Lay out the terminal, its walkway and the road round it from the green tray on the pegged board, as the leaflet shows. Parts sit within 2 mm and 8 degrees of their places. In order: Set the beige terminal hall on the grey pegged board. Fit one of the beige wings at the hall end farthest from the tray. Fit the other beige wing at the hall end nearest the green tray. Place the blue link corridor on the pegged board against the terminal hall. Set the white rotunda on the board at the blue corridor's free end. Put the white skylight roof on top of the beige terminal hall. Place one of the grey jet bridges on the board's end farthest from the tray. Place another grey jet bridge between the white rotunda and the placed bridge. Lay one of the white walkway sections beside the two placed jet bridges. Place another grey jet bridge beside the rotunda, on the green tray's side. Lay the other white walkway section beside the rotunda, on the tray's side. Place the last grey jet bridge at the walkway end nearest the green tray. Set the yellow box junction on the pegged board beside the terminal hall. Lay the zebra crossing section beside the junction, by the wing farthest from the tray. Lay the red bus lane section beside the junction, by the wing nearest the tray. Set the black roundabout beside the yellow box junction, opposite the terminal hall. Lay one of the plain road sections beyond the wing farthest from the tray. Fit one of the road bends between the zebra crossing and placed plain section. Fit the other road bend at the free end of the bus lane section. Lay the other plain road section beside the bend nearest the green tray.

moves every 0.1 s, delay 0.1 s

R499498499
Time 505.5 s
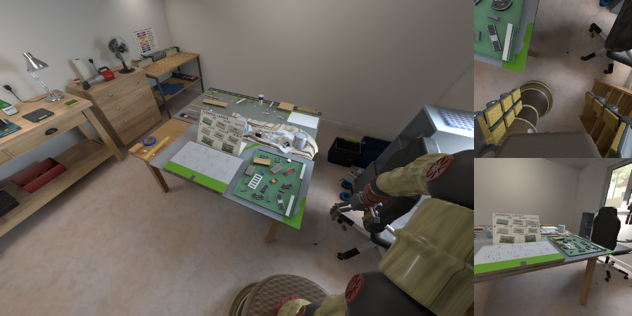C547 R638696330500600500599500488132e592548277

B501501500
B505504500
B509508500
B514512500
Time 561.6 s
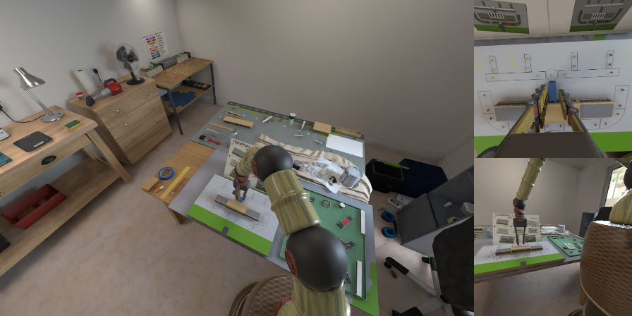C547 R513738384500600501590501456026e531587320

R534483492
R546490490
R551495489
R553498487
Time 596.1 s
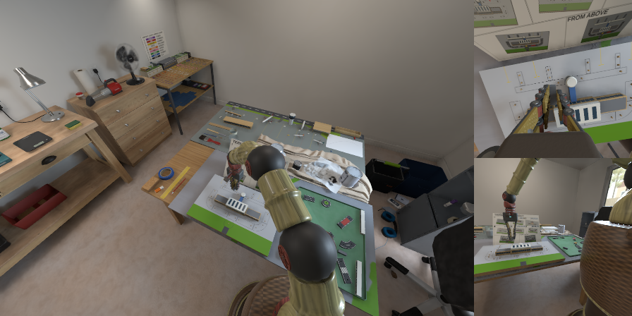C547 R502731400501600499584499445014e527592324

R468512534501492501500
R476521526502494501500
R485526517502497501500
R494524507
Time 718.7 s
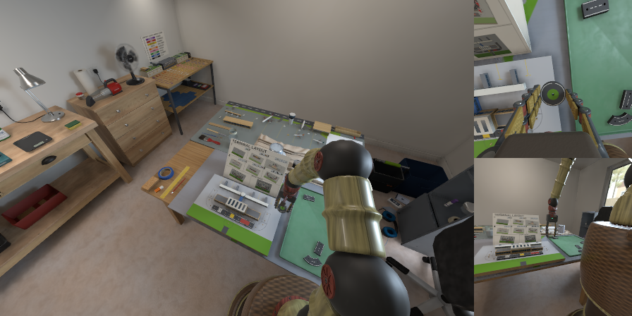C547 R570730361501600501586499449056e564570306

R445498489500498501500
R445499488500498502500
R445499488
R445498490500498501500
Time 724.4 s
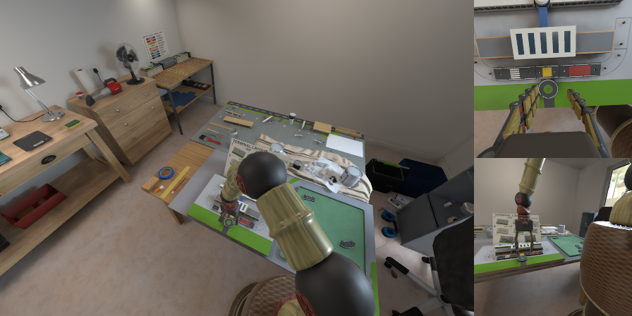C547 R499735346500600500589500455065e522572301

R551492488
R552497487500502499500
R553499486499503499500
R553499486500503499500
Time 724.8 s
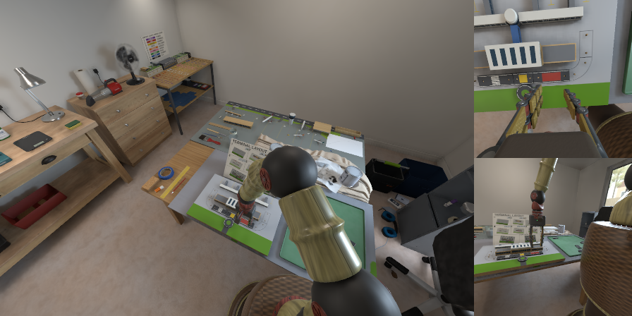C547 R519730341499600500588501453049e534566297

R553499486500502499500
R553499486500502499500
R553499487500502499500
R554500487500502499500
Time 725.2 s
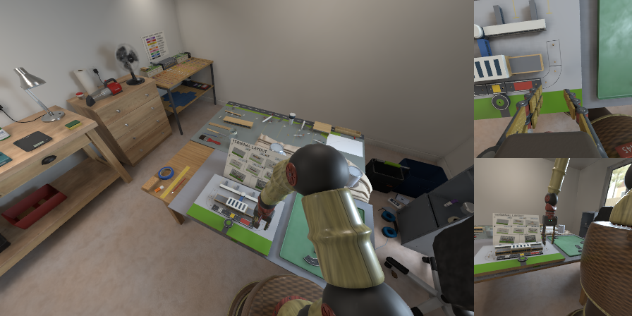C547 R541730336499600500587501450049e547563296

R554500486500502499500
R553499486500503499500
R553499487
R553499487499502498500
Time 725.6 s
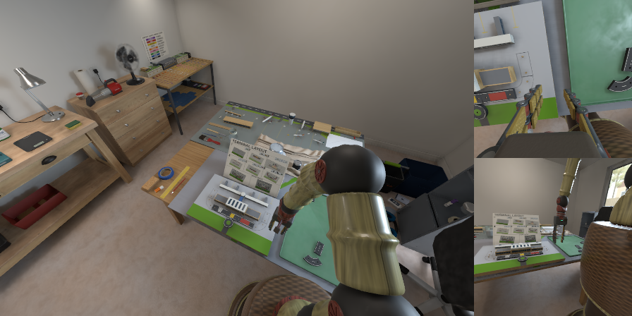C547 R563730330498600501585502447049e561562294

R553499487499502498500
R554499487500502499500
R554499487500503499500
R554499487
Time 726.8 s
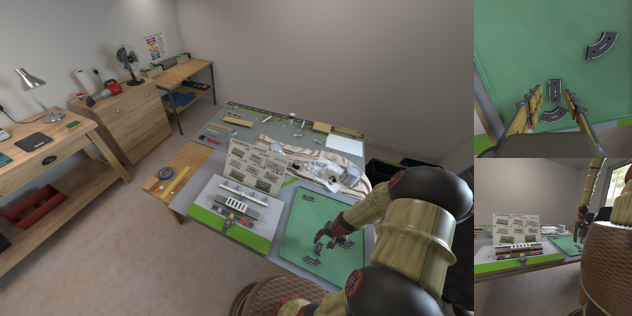C547 R620742316499600500580501440049e600573289

R500508499
hold
hold
hold
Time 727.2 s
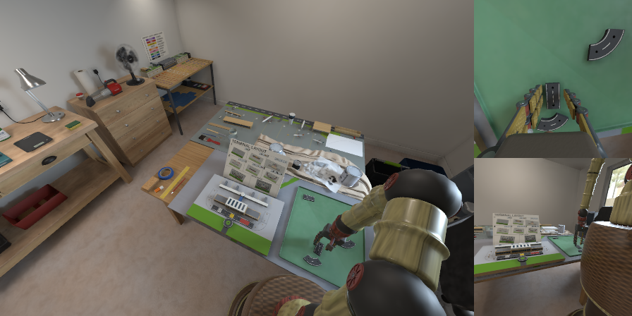C547 R622747316500600500580500440049e602577291

hold
hold
R498498500
hold
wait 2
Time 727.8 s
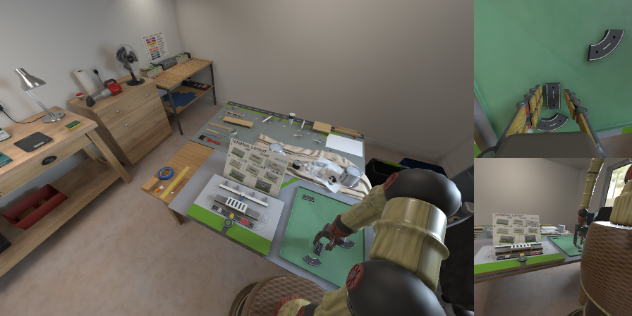C547 R621746316500600500580500440049e602577291

R500503500
R500508500
R500509500
R500506500
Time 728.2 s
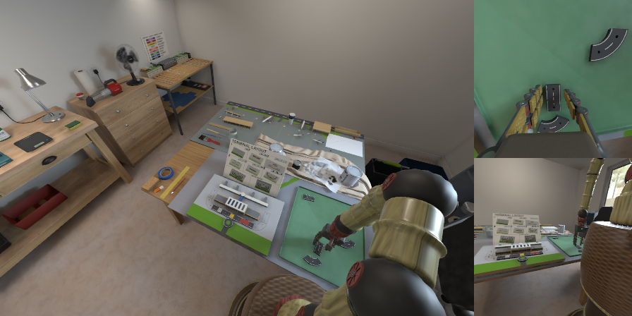C547 R622749317500600500580500440049e602579292

R499504499
R499503499
hold
hold
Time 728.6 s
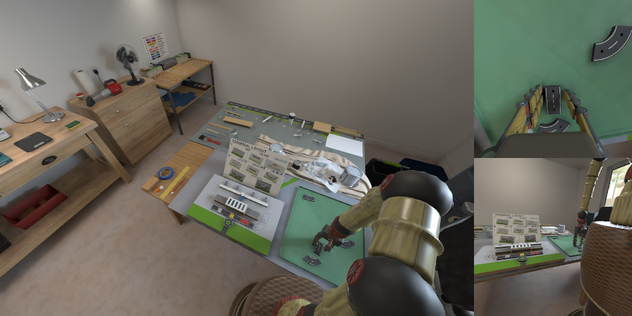C547 R622751317500600500580500440049e603581293

R499499500500500500477
hold
hold
hold
hold
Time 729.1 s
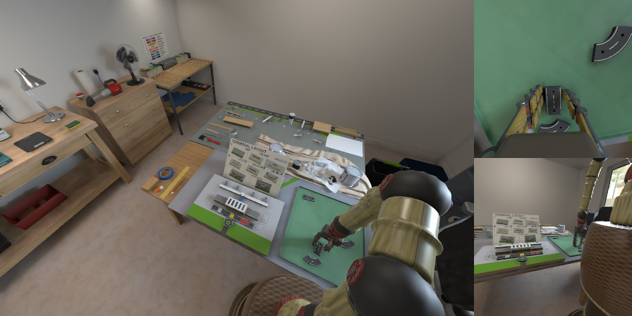C547 R622752317500600500580500440045e603582294

hold
hold
hold
hold
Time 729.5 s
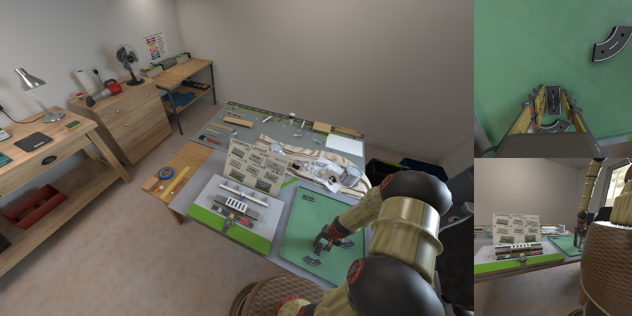C547 R622752317500600500580500440035e603582294

hold
R499484499
R497469500
R491457504
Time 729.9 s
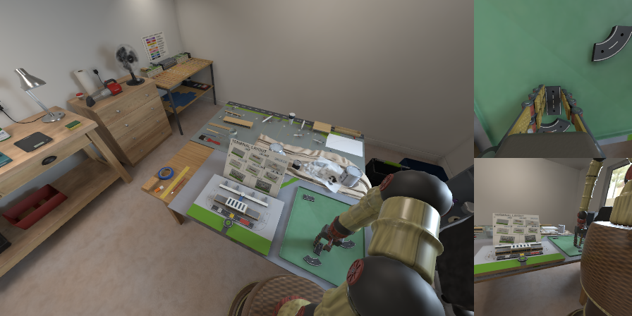C547 R621750316500600500580500440035e603580292

R481455508500499500500
R469463516
R459476522499499501500
R453488525499498501500
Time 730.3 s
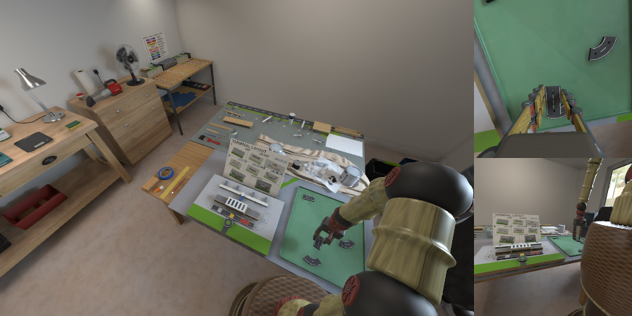C547 R615733321501600501580500441035e592566288

R450495527500498501500
R449498526501498501500
R449499526501498501500
R449499527501498502500
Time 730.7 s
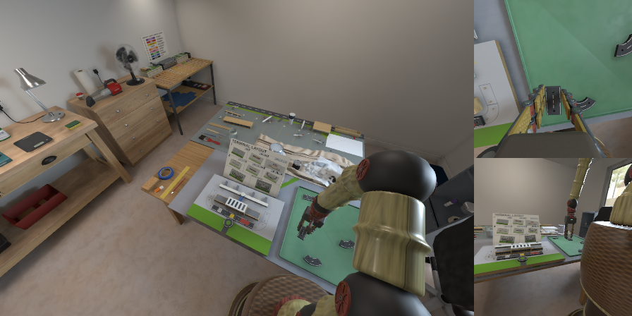C547 R595730332501600499582499443035e579564293

R449499527500498502500
R450499526
R450499527501498501500
R449499526
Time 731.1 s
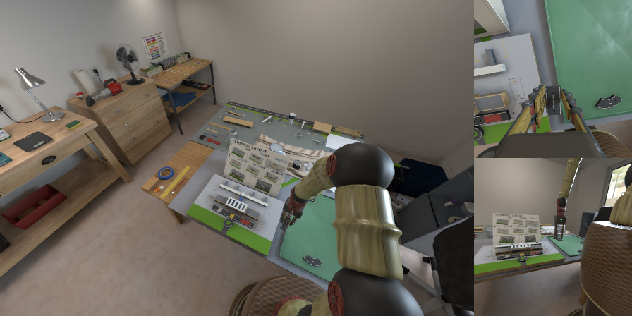C547 R574730343501600499583499445035e566565299

R449498526500498501500
R450498527500498502500
R451499527
R451499527501498501500
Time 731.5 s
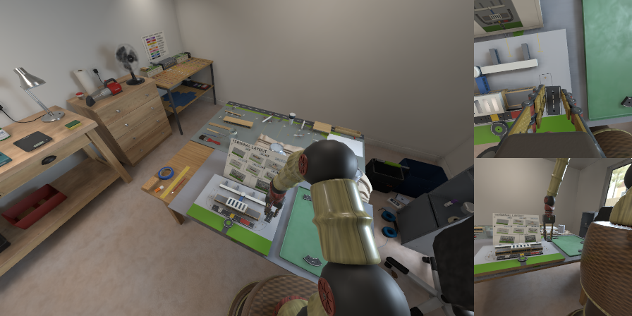C547 R552730355501600499585499448035e554568304

R450499526501498501500
R450498527
R450498527500498501500
R450499526500498501500
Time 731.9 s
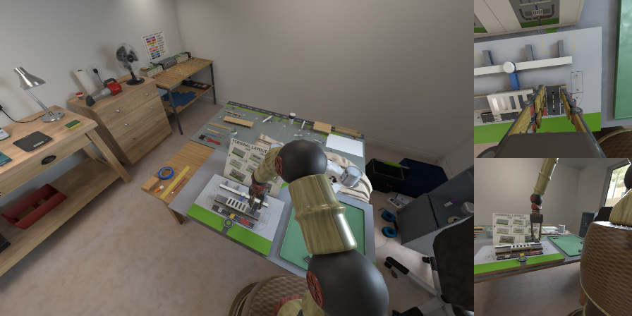C547 R531730366501600500586499449035e542572309

R451499526501498501500
R451498527501498501500
R451498527
R451498526500498501500
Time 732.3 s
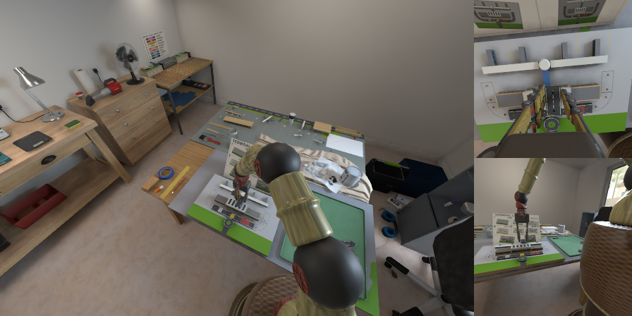C547 R510730378501600500588499452035e531579314

R451499526
R451498526501498502500
R451499526
R452501526501499501500
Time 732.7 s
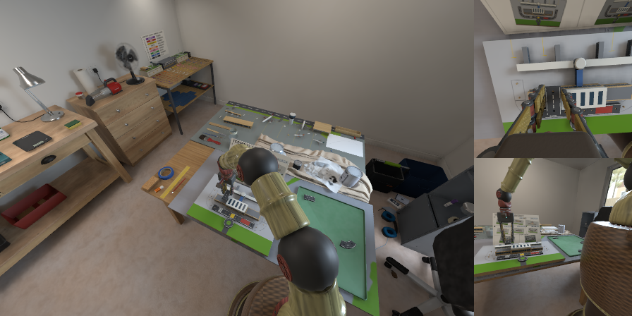C547 R489730389500600499589499454035e520588318

R454507524
R464518519501499501500
R476526513501499501500
R489526506
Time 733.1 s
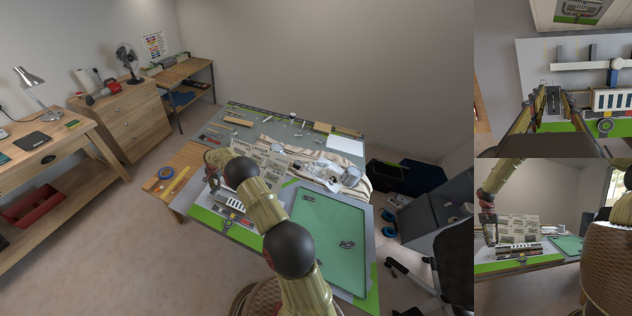C547 R471734400501600499590499456035e511603323

R498520501
R502510498
R502502499
hold
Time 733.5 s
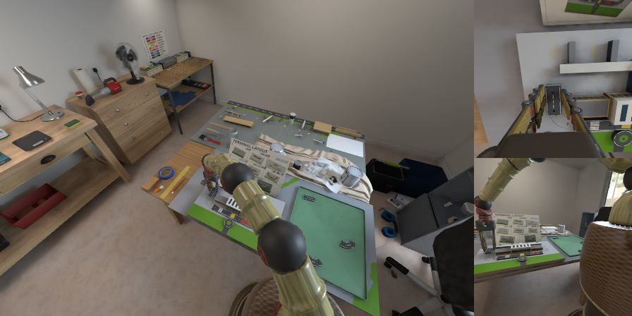C547 R468743401500600500590500456035e508611325

hold
hold
hold
hold
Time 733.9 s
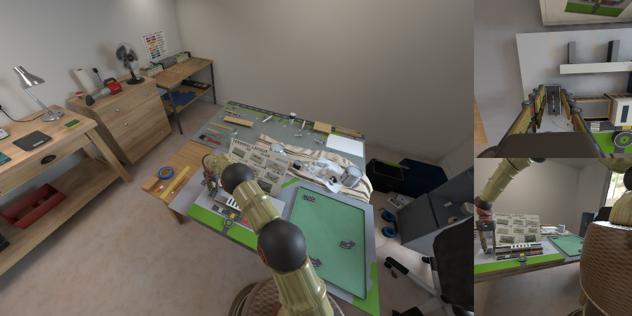C547 R468744401500600500590500456035e508611325

hold
R502497498
R503497497
R502497498
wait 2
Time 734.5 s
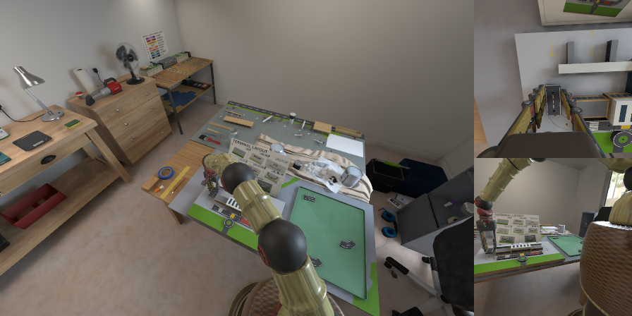C547 R468743401500600500590500456035e509611325

hold
hold
R501499498
hold
R501500498
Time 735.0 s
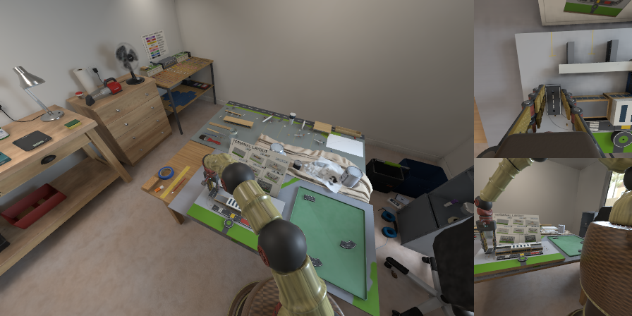C547 R468744401500600500590500456035e508611325

R500500499
R500501499
R501501499
R501502499
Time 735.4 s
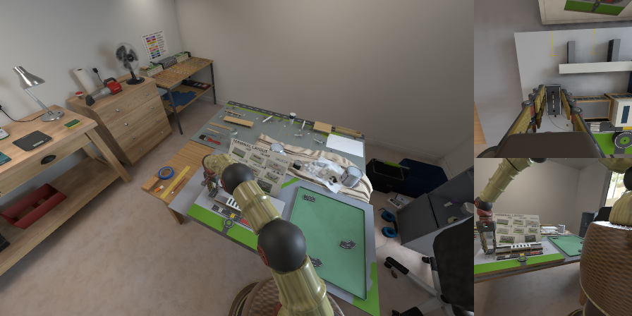C547 R468745401500600500590500456035e508612325

R501502499
R501502499
R501501499
R501501498
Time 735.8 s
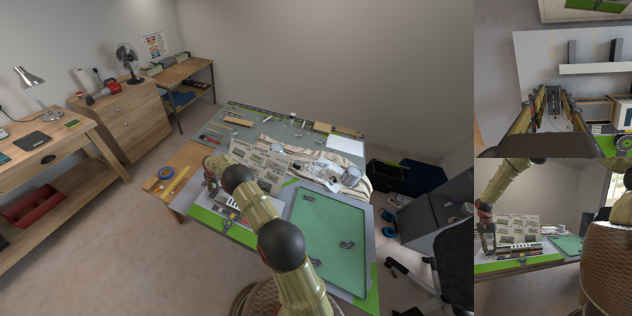C547 R468747401500600500590500456035e508613326

R501501498
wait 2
R501499499500500500510
R501499499500500500509
hold
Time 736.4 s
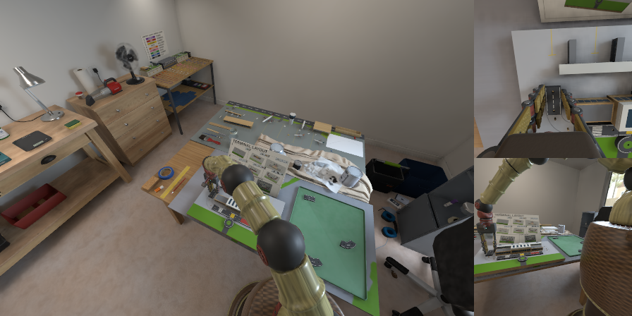C547 R468747401500600500590500456035e508614326

hold
hold
hold
hold
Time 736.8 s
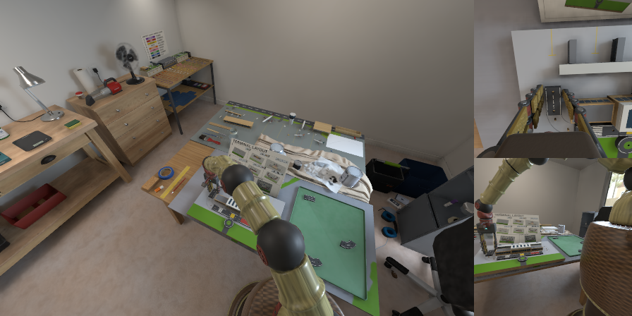C547 R468747401500600500590500456044e508614326

hold
R501484498
R502470497
R507460495501498500500
R517464487500496500506
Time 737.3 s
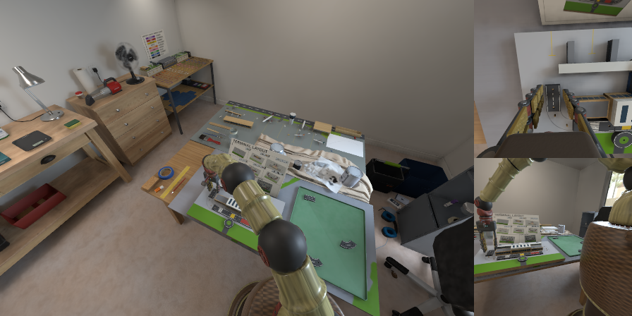C547 R468742400500600500590500456044e509609324

R529472479500492500500
R540483471499487500500
R545492467499483500500
R544496468499481499500
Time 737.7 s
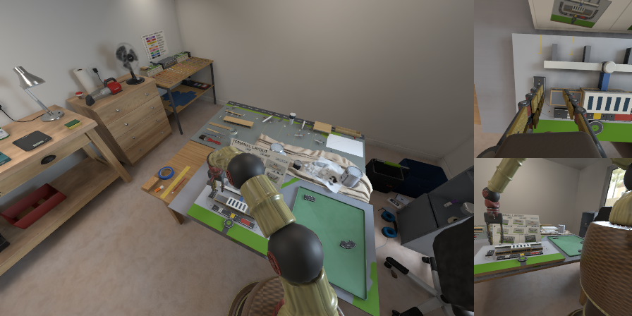C547 R479731393499600501594501467044e515593319

R544498468499480499500
R544499468499480499500
R544498467500481499500
R544498467500481499500
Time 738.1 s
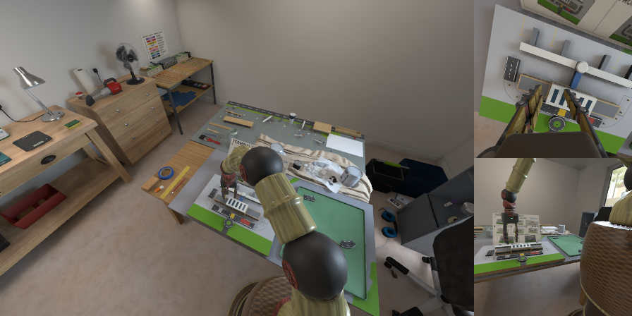C547 R497730380499600500600501495050e524582314

R544498467499481500500
R544499468499481500500
R544499468500481499500
R544499467500480499500
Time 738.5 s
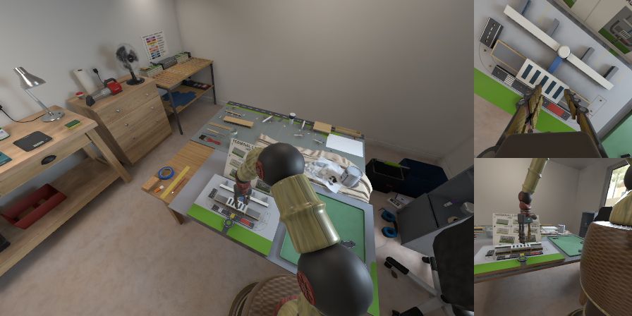C547 R516730367499600500597501523050e534574309

R543498468500480499500
R543498468499481499500
R544499468499481499500
R544499468500481499500
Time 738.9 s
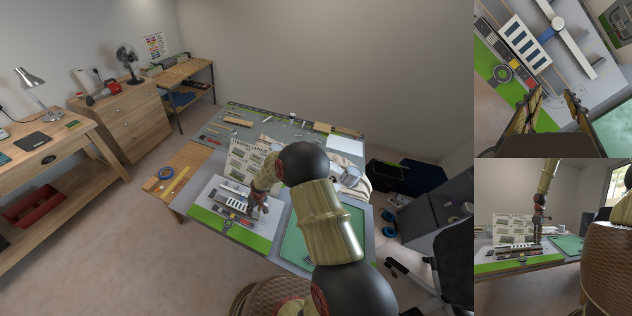C547 R534730353499600500586500550050e543568303

R544498467500481499500
R543498468500480499500
R543499468499480499500
R544499468499481499500
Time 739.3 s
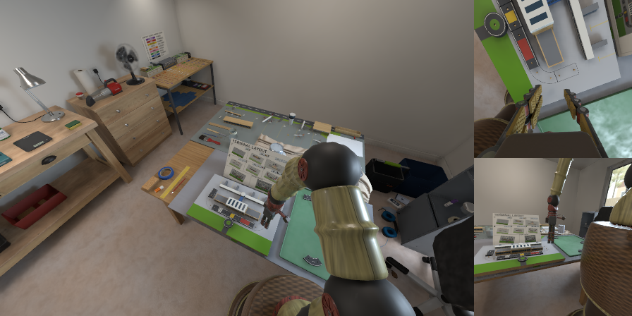C547 R552730340499600501568500573050e554564298

R544498468500481500500
R544499468500481500500
R544499468500481499500
R544499469500481498500
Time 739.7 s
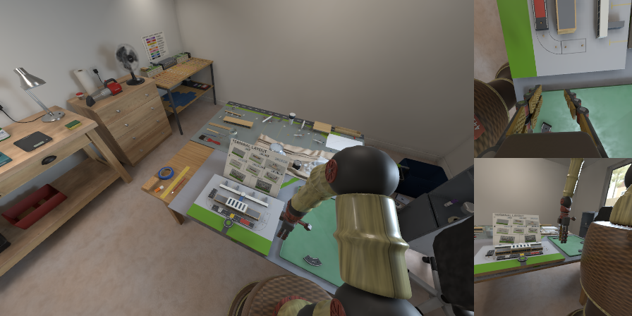C547 R570730327499600500545500589050e566562292

R543499468500480499500
R543499468499480499500
R544499468499481499500
R544500469500481499500
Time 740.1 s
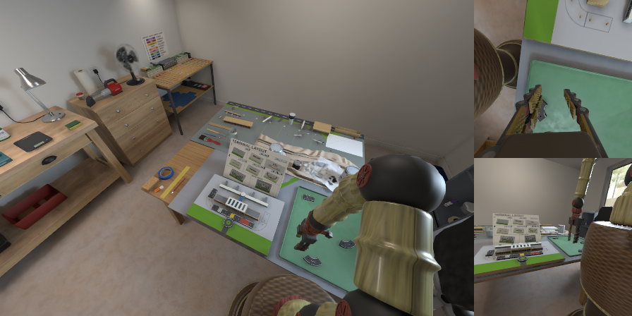C547 R588730313499600500517500599050e578561286

R543506469500482499500
R540514471500484498500
R530526478499488498500
R520532486499493499500
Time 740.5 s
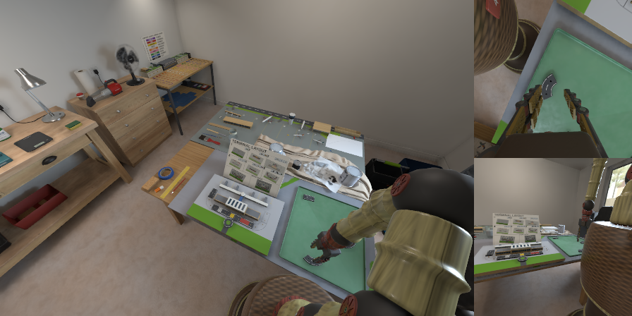C547 R606734301499600501491499600050e591563280

R510528493
R504518497
R500508498
hold
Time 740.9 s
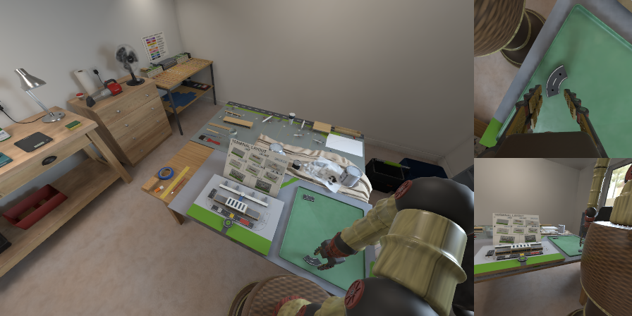C547 R611745297499600500484500599050e599573282

hold
hold
hold
hold
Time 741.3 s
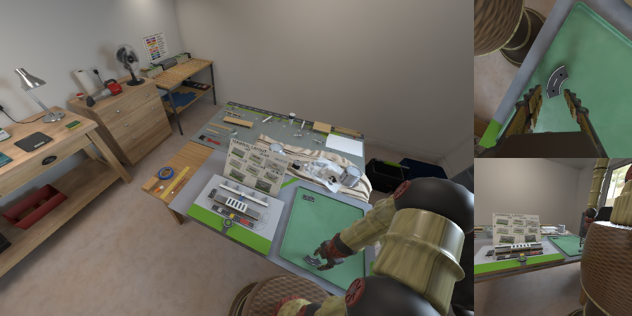C547 R612746297500600500484500599050e600574283

R498499500
R497500500
hold
hold
